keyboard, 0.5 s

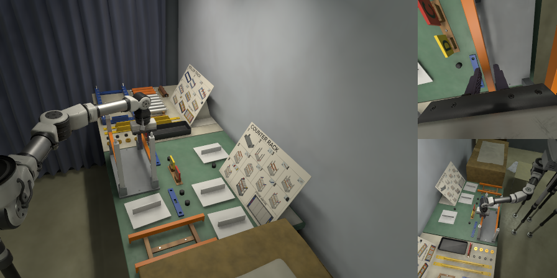R -258 762 1100, 0 100 0, -92 0 -40, 27. Base. Camera 908, 3 55 84, 100 -6 0

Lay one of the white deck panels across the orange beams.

> d28 r33 s15 k1 q5 l1
